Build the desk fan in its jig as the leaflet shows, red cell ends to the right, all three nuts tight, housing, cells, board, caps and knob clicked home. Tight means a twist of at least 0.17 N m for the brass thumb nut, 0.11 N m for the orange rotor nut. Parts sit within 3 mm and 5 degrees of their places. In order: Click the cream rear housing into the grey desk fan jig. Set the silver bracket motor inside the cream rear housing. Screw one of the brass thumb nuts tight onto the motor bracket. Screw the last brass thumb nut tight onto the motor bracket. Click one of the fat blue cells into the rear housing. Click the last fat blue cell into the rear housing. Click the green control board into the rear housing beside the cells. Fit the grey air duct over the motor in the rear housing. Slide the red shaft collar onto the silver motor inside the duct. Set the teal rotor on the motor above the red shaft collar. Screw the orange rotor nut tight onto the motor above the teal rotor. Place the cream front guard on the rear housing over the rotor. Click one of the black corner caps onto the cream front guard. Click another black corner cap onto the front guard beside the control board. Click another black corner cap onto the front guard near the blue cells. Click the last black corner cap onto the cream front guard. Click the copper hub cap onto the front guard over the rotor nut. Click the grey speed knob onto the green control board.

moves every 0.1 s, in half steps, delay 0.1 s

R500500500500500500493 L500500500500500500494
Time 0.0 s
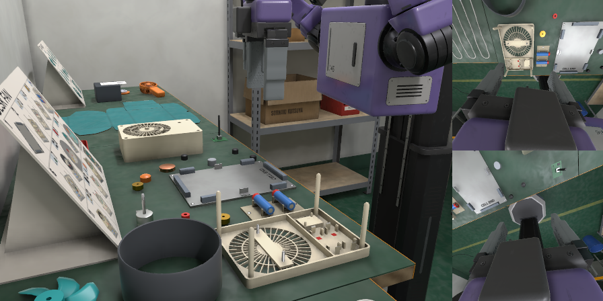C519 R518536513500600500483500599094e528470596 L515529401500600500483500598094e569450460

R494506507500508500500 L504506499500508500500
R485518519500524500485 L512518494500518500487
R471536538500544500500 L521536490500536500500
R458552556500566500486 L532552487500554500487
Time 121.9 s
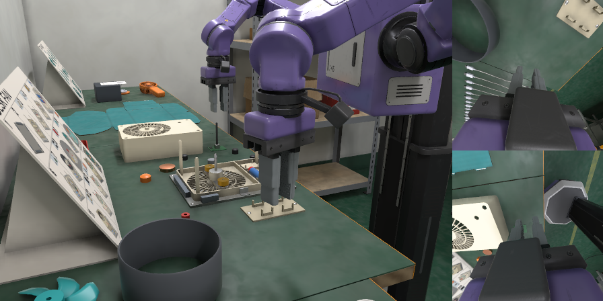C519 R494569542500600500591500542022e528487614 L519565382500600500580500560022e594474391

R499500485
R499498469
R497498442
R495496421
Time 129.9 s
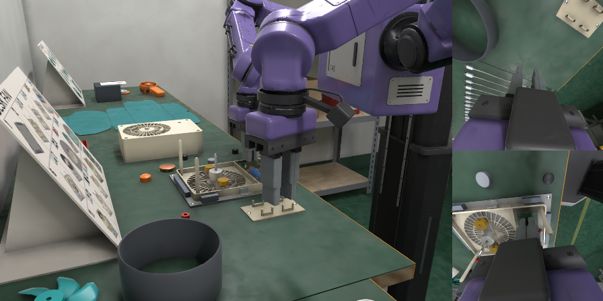C519 R514584474500600500589500545010e513495551 L519565382500600500580500560022e594474391

hold
hold
hold
hold
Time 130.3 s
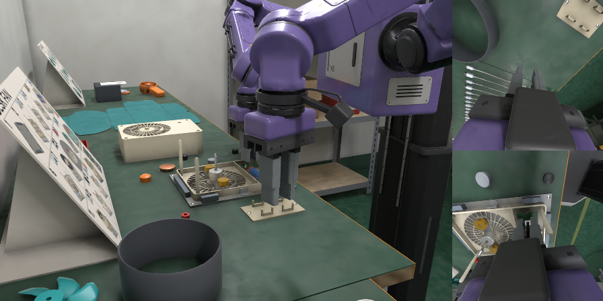C519 R514583474500600500589500545014e513495551 L519565382500600500580500560022e594473391

hold
R500500502
hold
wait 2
R500480500 L484502498
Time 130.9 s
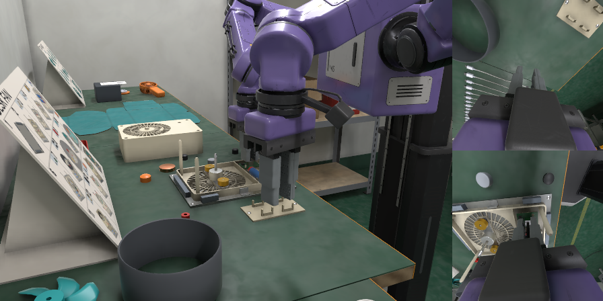C519 R514583474500600500589500545014e513495551 L519565382500600500580500560022e594473391

R500454500 L466506494
R500418500 L439512490
R500394502 L419518486
R499380512 L405520484
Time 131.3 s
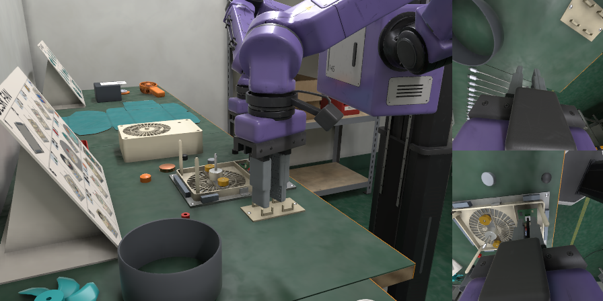C519 R514574474500600499589500545014e514489554 L512567381500600500580500560022e585476391

R500380529500498498503 L405520484
R500402562500496498500 L420516490
R501430593502494498500 L440512492
R502468617502492500500 L466506496
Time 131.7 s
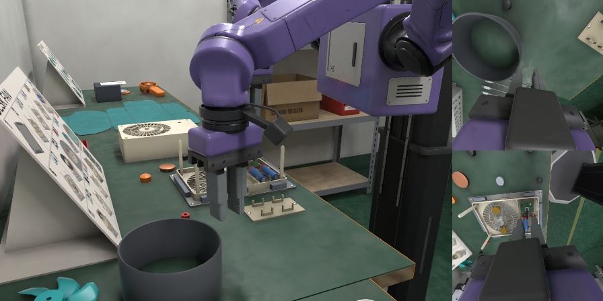C519 R514555480500600499589500546017e516480565 L497570378501600500580499560022e570480394

R501494630502492500500
R500512633500492500500
R500518633502492498504
R502518634502492498500
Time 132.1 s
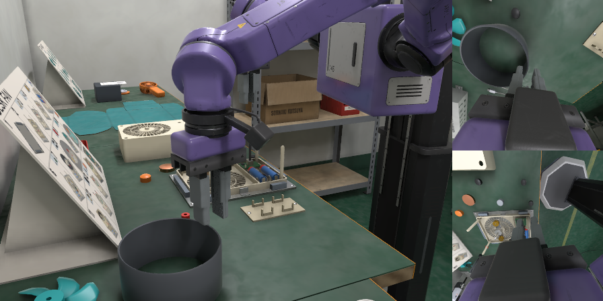C519 R514554502500600499587501550017e519479586 L494571378500600500580500560022e569481394

R502518636502492498500
R502518636502492500500
R500518635502492500500
R502518634502492500500
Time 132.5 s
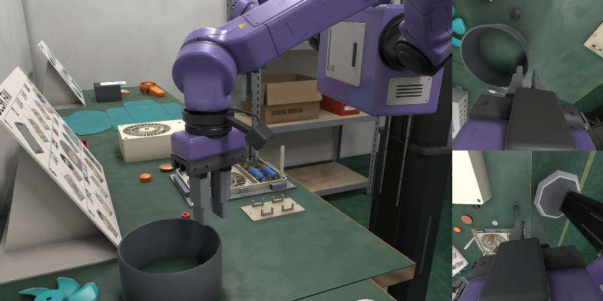C519 R514556525500600499584501554021e527482609 L494571378500600500580500560022e569481394

R502518634502492498504
R502518634502490498500
R502518636502492498500
R502520636502492500500
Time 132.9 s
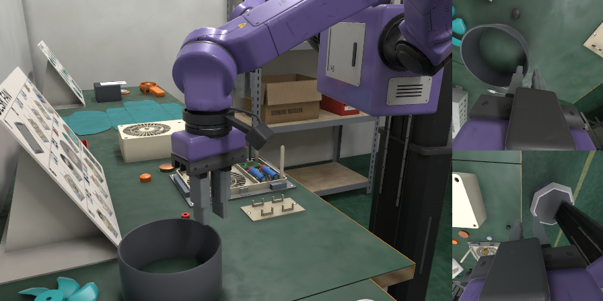C519 R514559548500600499581500559025e542491629 L494571378500600500580500560022e569481394

R502520634502492500503
R501520631502490500500
R501518630502490498500
R502520628502492498500
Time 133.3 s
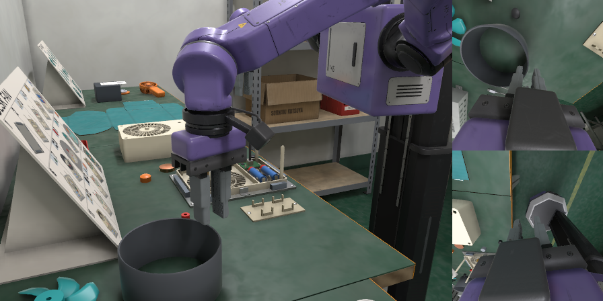C519 R514562571499600499578501563028e562518642 L494570378500600500580500560022e569481394

R504520626502494498500
R506518608504494499500
R506512583504496499503
R503506550 L500500500
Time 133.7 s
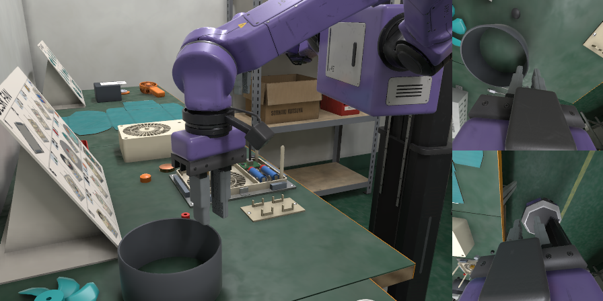C519 R514564589499600498575502566028e576534642 L494570378500600500580500560022e569481394

hold
hold
hold
hold
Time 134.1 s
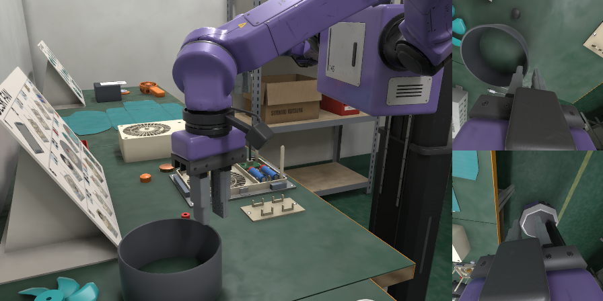C519 R514565595500600499575501566031e580535641 L494571378500600500580500560022e569481394

hold
hold
L500516500500498500500
L500532500e495516493
L502542500
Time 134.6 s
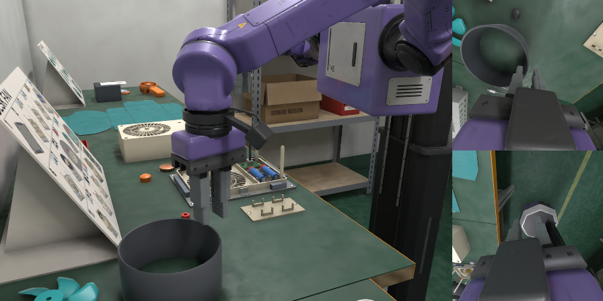C519 R514565595500600500575500566031e580535641 L494572378500600500579500561022e568482394

L500542500
L500534500
L500526500
L500514500
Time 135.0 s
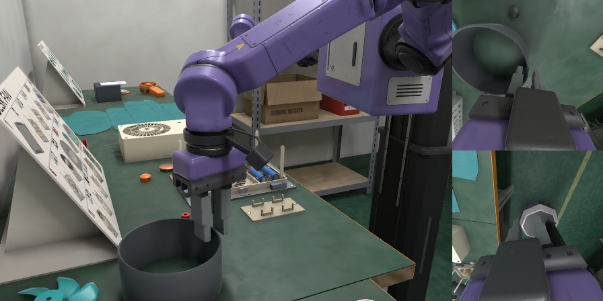C519 R514565595500600500575500566031e580534641 L494579378500600500579500561022e567485393

hold
R500500500
L500500500500500500478
hold
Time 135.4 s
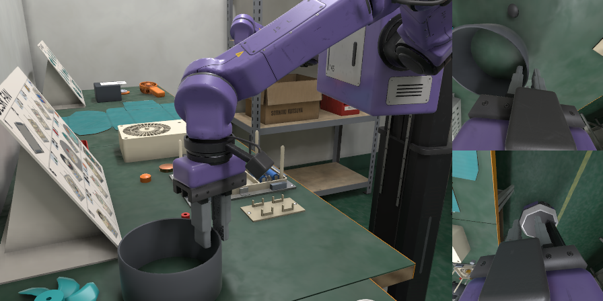C519 R514565595500600500575500566031e580534641 L494580378500600500579500561017e566485393

hold
hold
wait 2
L502480502500502500500
L502456509500506500500
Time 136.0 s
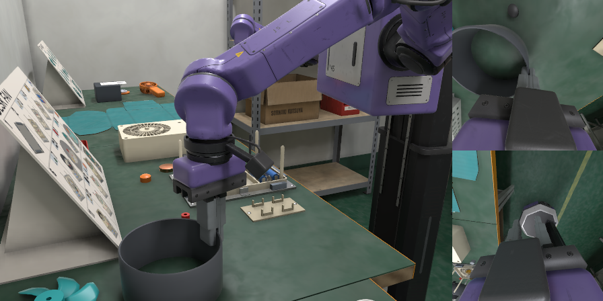C519 R514565595500600500575500566031e580534641 L494580378500600500579500561003e567485393

L504430530500520500500
L508418553500536500500
L512420574500552500500
L515428586500560500500
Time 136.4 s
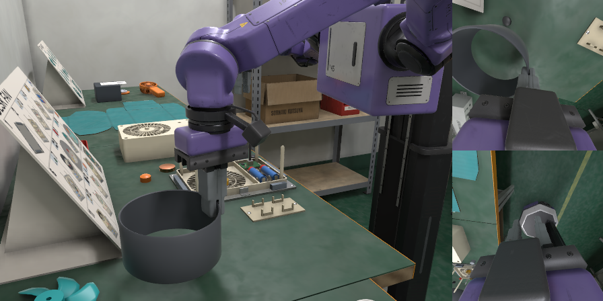C519 R514565595500600500575500566031e580534641 L495567385500600500589500546003e572478394

L514436589500564500500e533474501
L516440592500566500500
L516444592500566500500
L516448592500566498500
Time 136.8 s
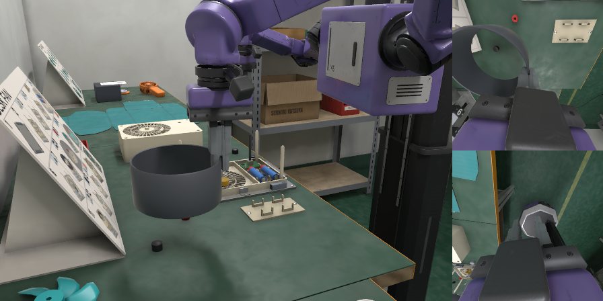C519 R514565595500600500575500566031e580534641 L498556401499600500600501509003e577474395

L514458591500566498500
L514466591500566500500
L514480591502564500500
L516486592502564500500e495500503
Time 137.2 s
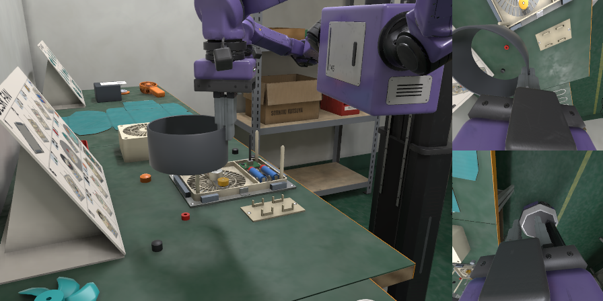C519 R514565595500600500575500566031e580534641 L500550417500600499595500469003e578471396

L516494590502564500500e489504504
L514498589500564500500e484504507
L513506587500562500500
L512516581500556500500
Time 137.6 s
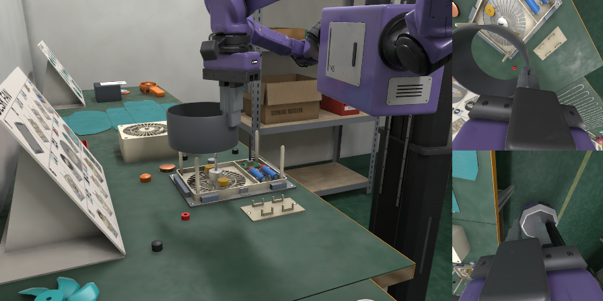C519 R514565595500600500575500566031e580535642 L503549432500600499576499436003e576471398

L511538560502544500500
L508564539502528500500
L504584517
L501592506
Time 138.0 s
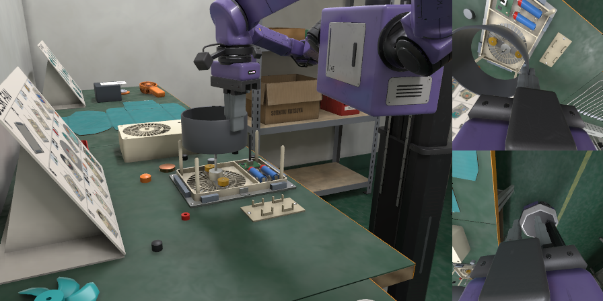C519 R514565595500600500575500566031e580535642 L504559441500600500561500421003e570474399

L500582502
L500566500
L500538500
L500518500
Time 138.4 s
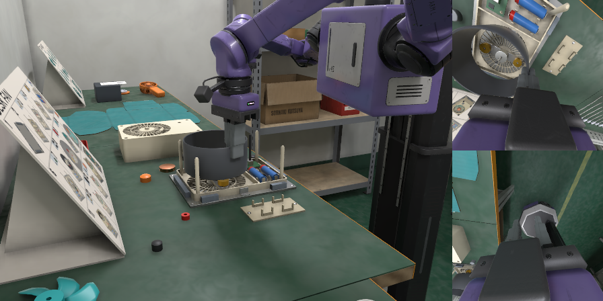C519 R514565595500600500575500566031e580535642 L504571441500600500561500421003e566477399

hold
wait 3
L502504500
L502508500e497508495
L502512500
